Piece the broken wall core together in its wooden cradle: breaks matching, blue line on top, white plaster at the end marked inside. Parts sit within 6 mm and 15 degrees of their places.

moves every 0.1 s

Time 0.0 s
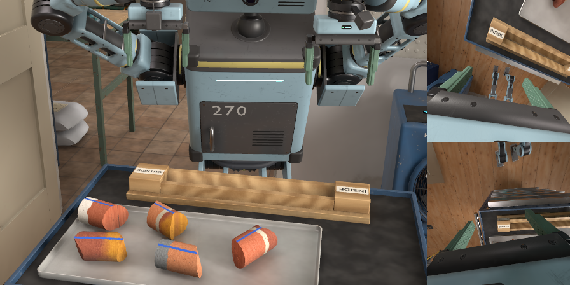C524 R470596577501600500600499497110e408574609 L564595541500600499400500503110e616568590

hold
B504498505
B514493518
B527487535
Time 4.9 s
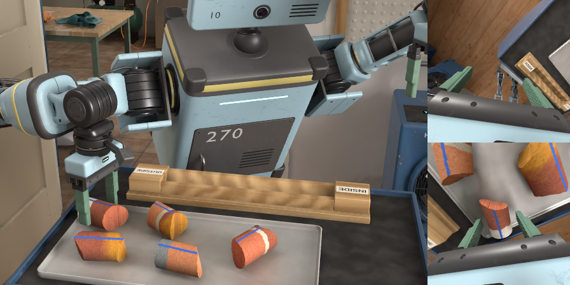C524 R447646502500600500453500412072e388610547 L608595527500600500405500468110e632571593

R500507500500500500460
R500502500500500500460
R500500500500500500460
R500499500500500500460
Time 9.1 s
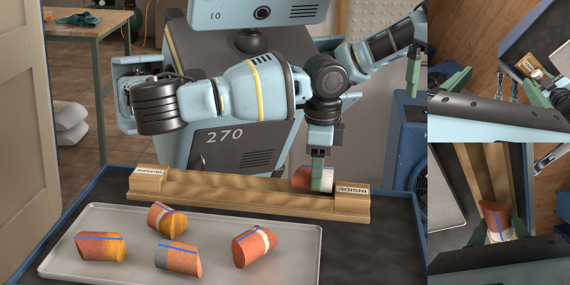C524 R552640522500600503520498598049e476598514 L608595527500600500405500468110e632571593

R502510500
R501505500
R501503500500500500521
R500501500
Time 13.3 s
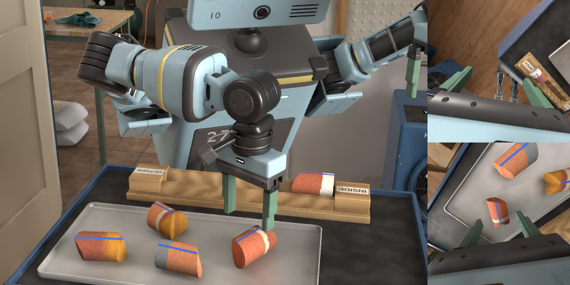C524 R515632474501600501428500570073e454579520 L608595527500600500405500468110e632571593

R500500500
hold
R500501500
R501507501
R501515501
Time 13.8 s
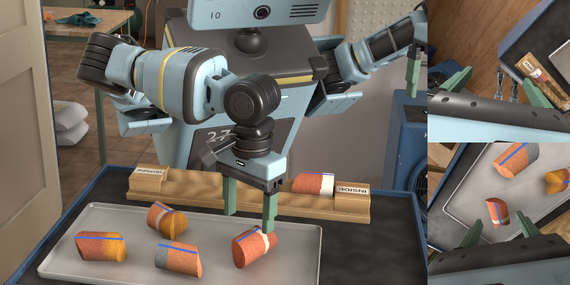C524 R515634474501600500428500570073e454580519 L608595527500600500405500468110e632571593

R501522501
R500526500
R500525500
R500520500
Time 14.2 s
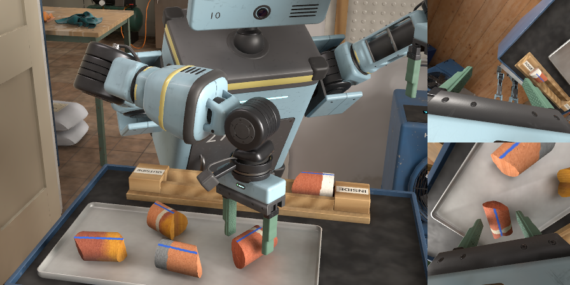C524 R516645474500600500428500570073e453583517 L608595527500600500405500468110e632571593

R500513501
R500507500500500500460
R500502500500500500460
R500500500500500500460
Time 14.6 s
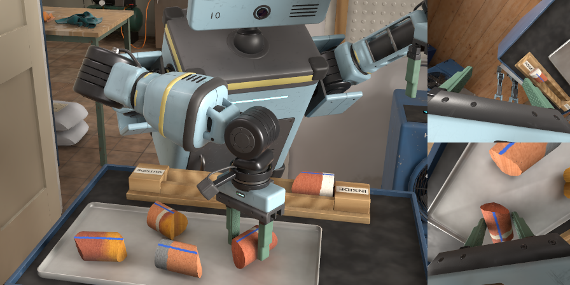C524 R516648474500600500428500570050e452585517 L608595527500600500405500468110e632571593

R500500500500500500460
R500500500500500500490
R500500500500500500490
R500498500500500500490
R500490500
R500480500
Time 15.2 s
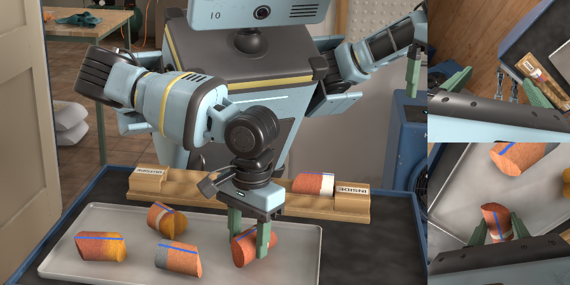C524 R515646474500600501428500570049e452585517 L608595527500600500405500468110e632571593

R501467502500497499500
R503459505500493500500
R506460513500484500500
R509467523500473500500e500484509
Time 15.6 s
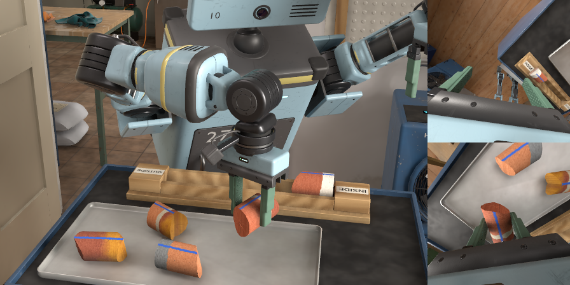C524 R516633476501600501423500564049e453579520 L608595527500600500405500468110e632571593

R512480531500463500500e498489507
R515492537500456500500e497495503
R516499539500453500500e497499501
R516499539501452500500e499500500
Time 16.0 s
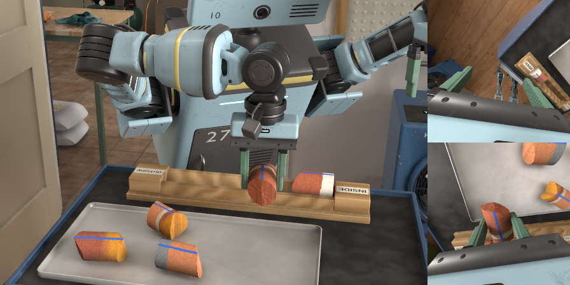C524 R523626492500600500400500502049e452576522 L608595527500600500405500468110e632571593

R516500539501452500500e502502499
R516499539500452499500e504501499
R516500540500452499500
R516501539501453500500
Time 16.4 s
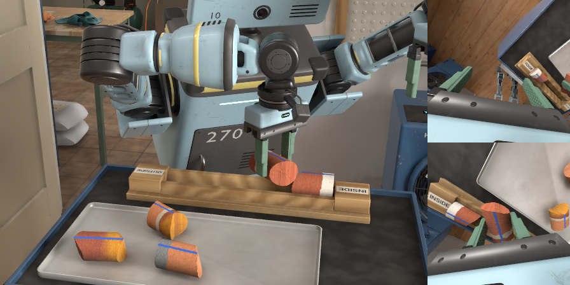C524 R529626509501600500424501435049e454577521 L608595527500600500405500468110e632571593

R515503537501456500500
R513502533500461500500
R509501524500471500500
R506501515501482500500e506500500
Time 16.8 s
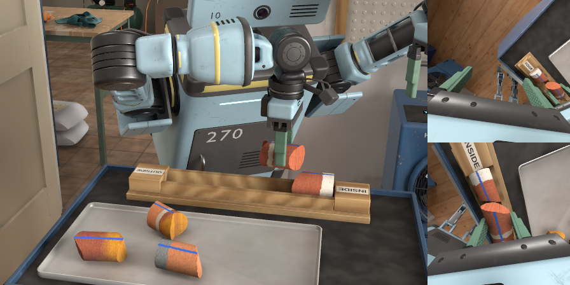C524 R535627523500600500472500404049e459579520 L608595527500600500405500468110e632571593

R503500506501492500500
hold
R500499500
R500499500500500500500
R500500500
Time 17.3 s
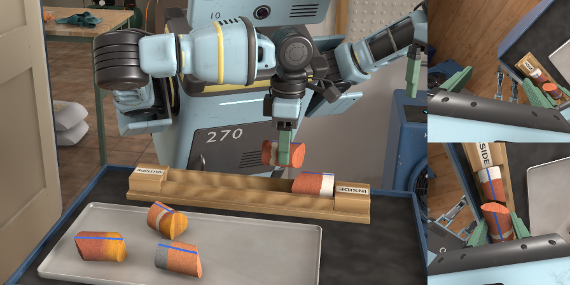C524 R536627525500600501479501402049e459578520 L608595527500600500405500468110e632571593

R499503500499500500500
R499508500498500500500
R499516500
R500522501
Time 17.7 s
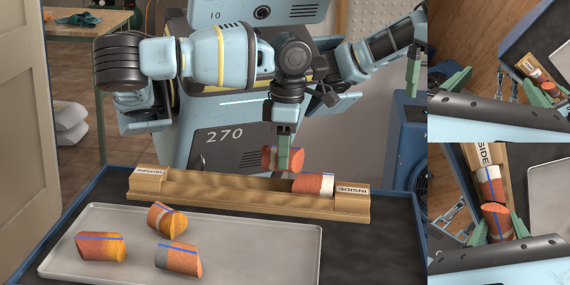C524 R535631525500600499480499402049e459580519 L608595527500600500405500468110e632571593

R500524500
R501521500
R501516500
R502510500
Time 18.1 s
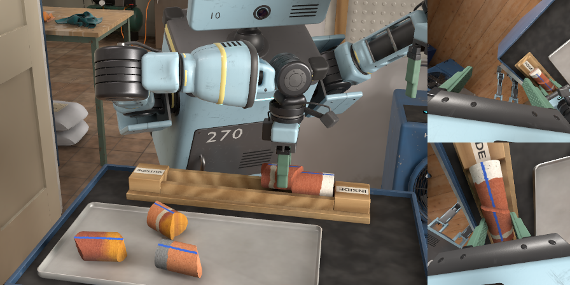C524 R536641525500600499479499402049e460584517 L608595527500600500405500468110e632571593

R502505500
R501503500500500500521
hold
hold
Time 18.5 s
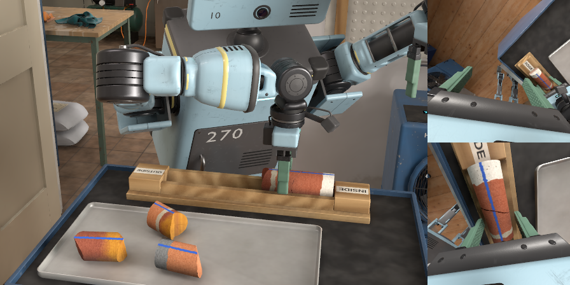C524 R536643524500600499479499402070e460585517 L608595527500600500405500468110e632571593

hold
hold
hold
R500493500
R500486500
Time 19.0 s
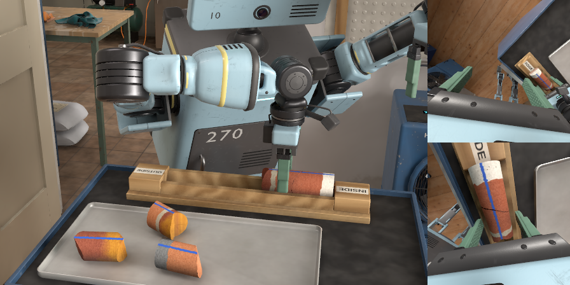C524 R536640524500600499479499402070e460584517 L608595527500600500405500468110e632571593

R498477498500502500500e497487506
R493471495499507500494
R482471487498517501500
R470477479497529502500
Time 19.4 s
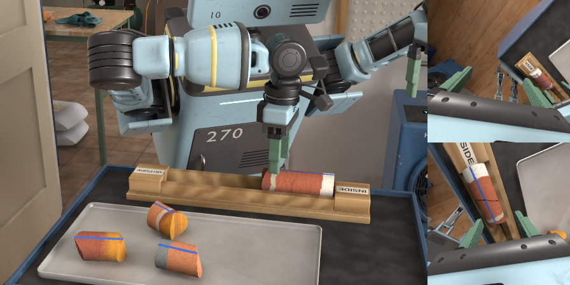C524 R531629521499600497462497408070e456578520 L608595527500600500405500468110e632571593

R459486471496540503500
R452495467495546504500e467491510
R449499465495549506500e469493510
R449500466496550506500e474495509
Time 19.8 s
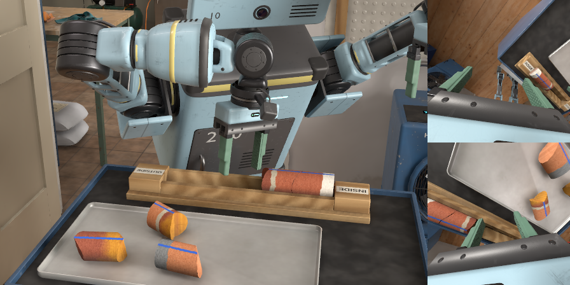C524 R510627506489599495412488454064e442575524 L608595527500600500405500468110e632571593

R449500467498550507500
R448500467499550507500
R449500468500550507500
R450500468501550507500
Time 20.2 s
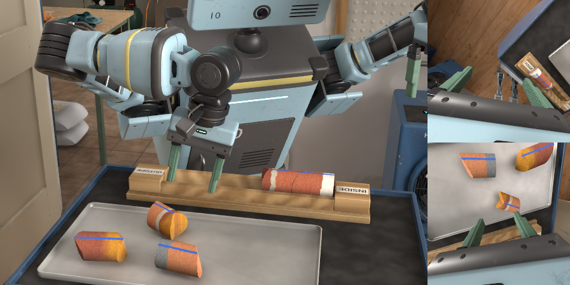C524 R488627492480598507406479527064e433576526 L608595527500600500405500468110e632571593

R451500469502550507500e491504501
R452500469503550507500e492512496
R453502469504550506500e492518493
R453507469505549504500e495518492
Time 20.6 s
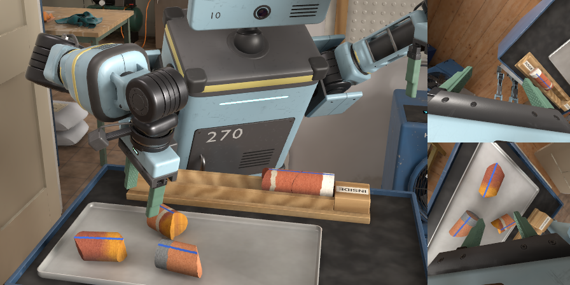C524 R467627479485595528452468582064e429581524 L608595527500600500405500468110e632571593

R457508471505547503500
R463508474505542502500
R474506481503530501500
R484504488502518501500
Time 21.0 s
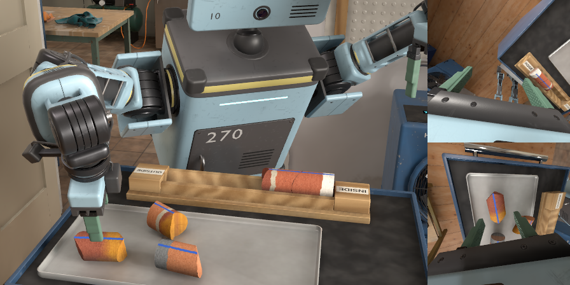C524 R453630469502592538501461592064e429588521 L608595527500600500405500468110e632571593

R493501494501508501500
hold
hold
R500500500
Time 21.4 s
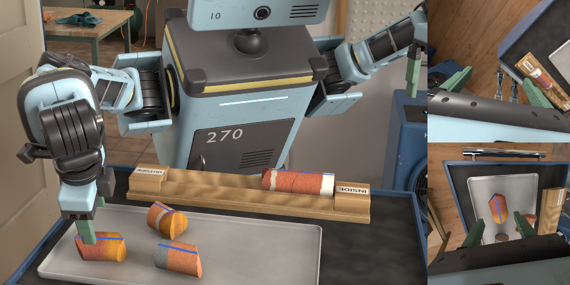C524 R452630468503592539506461592064e430589520 L608595527500600500405500468110e632571593

R500502501
R501509504
R501516507
R500524511
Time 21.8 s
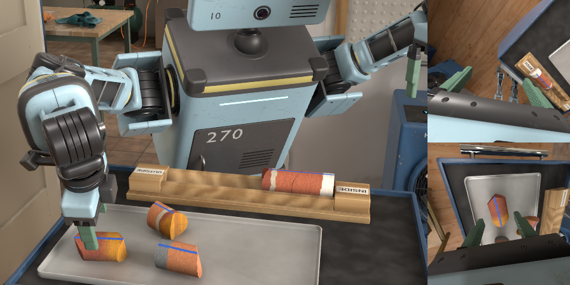C524 R452635470503592539505461592064e427590521 L608595527500600500405500468110e632571593

R500529512499501499500
R500527511
R501521510500500500500
R501514506
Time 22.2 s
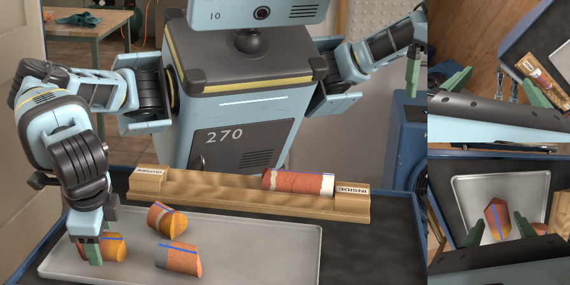C524 R452646475503592539506461592064e420593523 L608595527500600500405500468110e632571593

R500508503500500500460e495506500
R500503501500500500460e496506500
R500501500500500500460
R500500500500500500460
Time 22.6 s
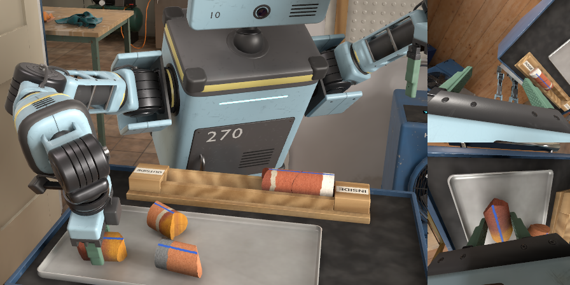C524 R452647475503592538506461592049e418595523 L608595527500600500405500468110e632571593

R500498500500500500490
R500490500500500500490
R501480500500500500490
R502468502500497500500
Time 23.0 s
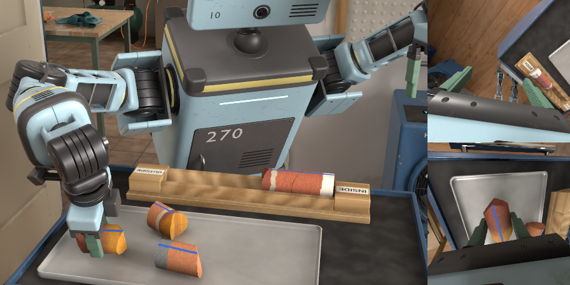C524 R452642475503592539506461592049e418593523 L608595527500600500405500468110e632571593

R505459504499493500500
R512459510498483499500
R519467517497471499500
R527481524495460499500e503484507
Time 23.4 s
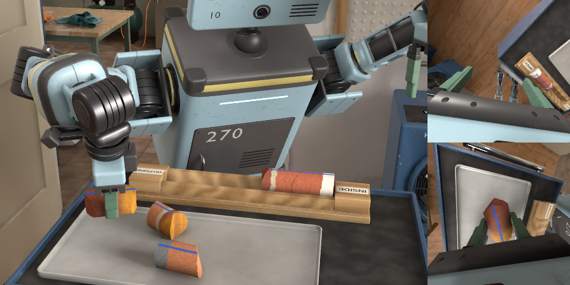C524 R459627481492594533475466590049e421587525 L608595527500600500405500468110e632571593

R533492528494453498500e501487507
R535498529495451496500e500491505
R536499529496451495500e501493503
R537500529497450494500e503495501
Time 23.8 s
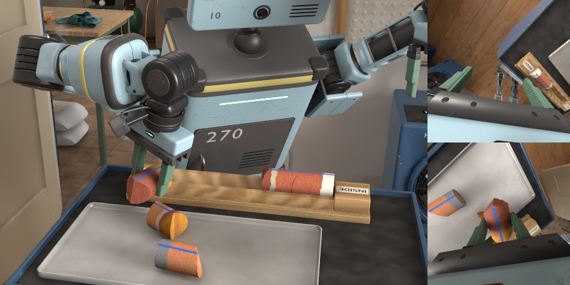C524 R474626494479597513418475551049e421582527 L608595527500600500405500468110e632571593

R538500529498450493500e505497499
R539500529499450493500e507497498
R540500530500450493500e509498496
R540500531502451493500e512500494
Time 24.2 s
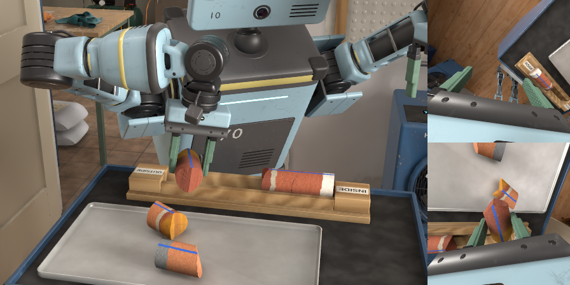C524 R491626507485599497403485480049e424581526 L608595527500600500405500468110e632571593

R540500531503451493500e514501493
R540501532504450494500e518502491
R540501532505450494500e522502490
R538502531506453495500e524504489
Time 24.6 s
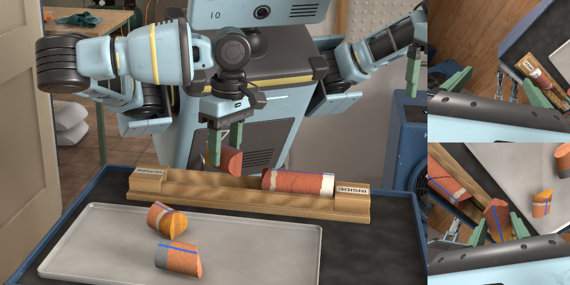C524 R508627520497600496443495418049e432581523 L608595527500600500405500468110e632571593

R534502528506459496500e525505490
R525502520504470498500
R515501513503481499500
R507500506502491499500
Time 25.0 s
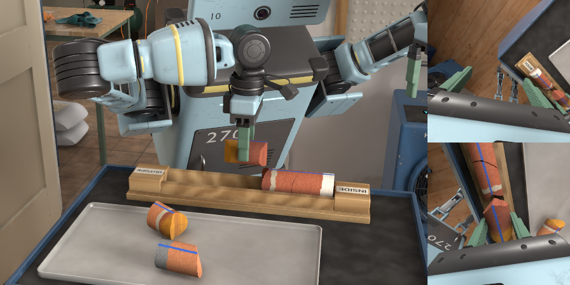C524 R517628528500600501479501402049e441583520 L608595527500600500405500468110e632571593

hold
hold
hold
R500503500499501500500
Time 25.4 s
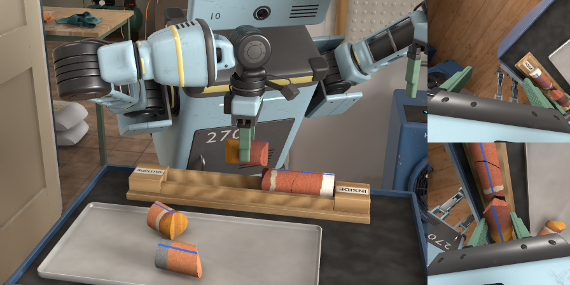C524 R517628528500600501480501402049e441583519 L608595527500600500405500468110e632571593

R499508500
R499515500
R499521500
R500524500
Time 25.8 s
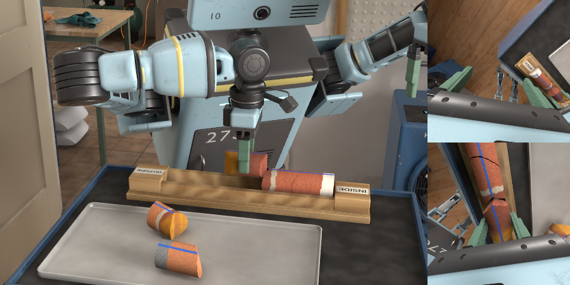C524 R517634528500600500479500402049e441586518 L608595527500600500405500468110e632571593

R501522501
R502516500
R502510500e502501499
R501505500
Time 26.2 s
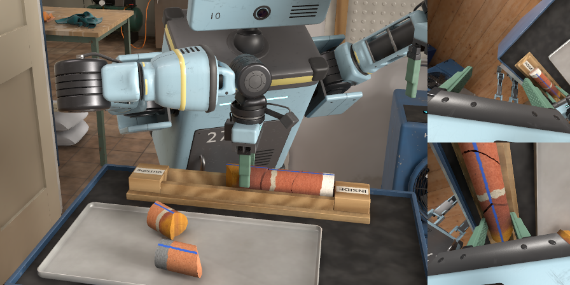C524 R518642528500600500479500402049e442589516 L608595527500600500405500468110e632571593

R501502500499500500521
R500501500
hold
hold
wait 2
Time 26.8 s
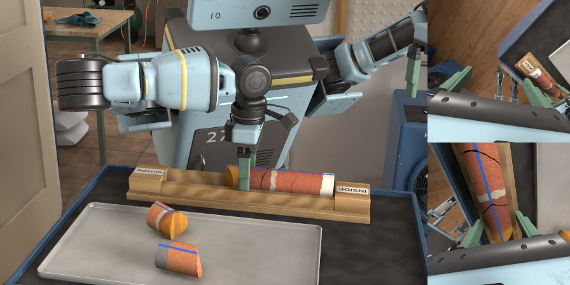C524 R518642528500600500479500402070e442589517 L608595527500600500405500468110e632571593

R500493500
R500486499
R498477498
R494471495500502500503
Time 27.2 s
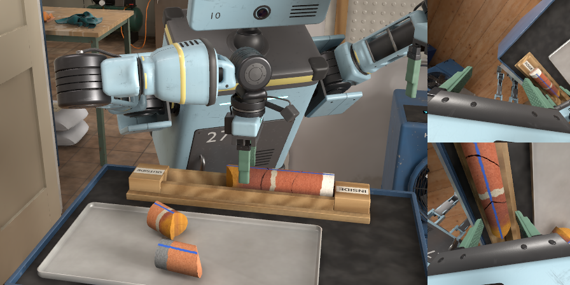C524 R517637528500600500479500402070e442587518 L608595527500600500405500468110e632571593

R484472487500507500500
R472477478501512500500
R462487470501515500500e465502511
R456497465500518501500
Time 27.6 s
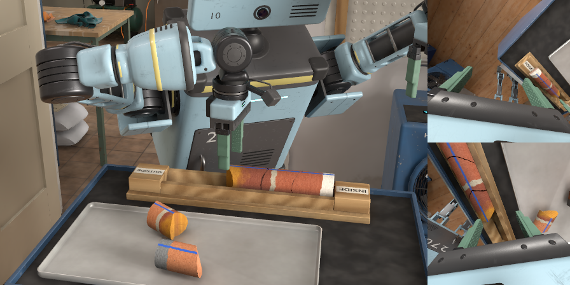C524 R506627519501600501464501407073e431585521 L608595527500600500405500468110e632571593

R453503463500519501500
R453507463500519500500
R456510465500518500500
R460512469500516500500e475512511
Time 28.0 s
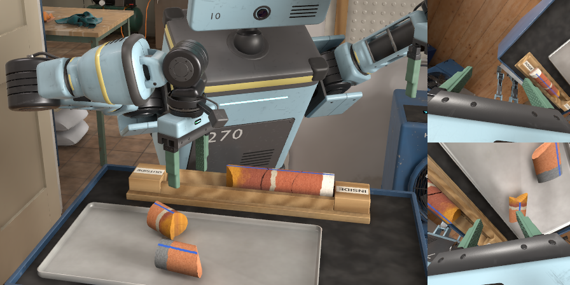C524 R486630503501600501439501420073e415593526 L608595527500600500405500468110e632571593

R471509477500512501500
R483505486499507501500
R493502494500503500500
R498500498500501500500
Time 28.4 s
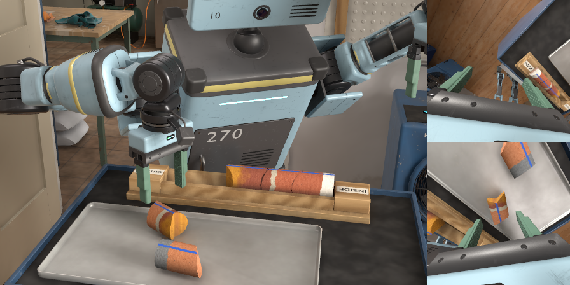C524 R478632496501600501430502429073e410595528 L608595527500600500405500468110e632571593

hold
hold
hold
hold
R500508500
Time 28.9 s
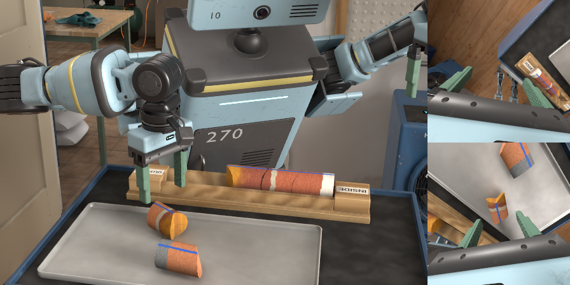C524 R478632496501600501430501429073e410595528 L608595527500600500405500468110e632571593

R500516500
R500524500
R501527500
R500525500
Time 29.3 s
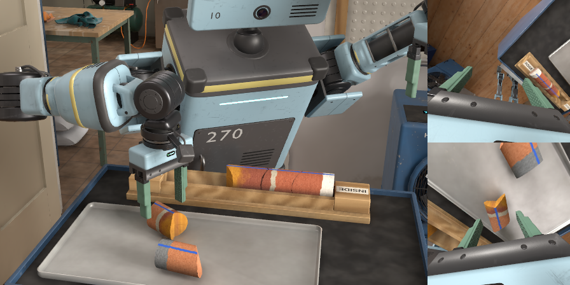C524 R478642496500600501430501429073e409599528 L608595527500600500405500468110e632571593

R500520500
R500513501
R500506500500500500460
R500502500500500500460
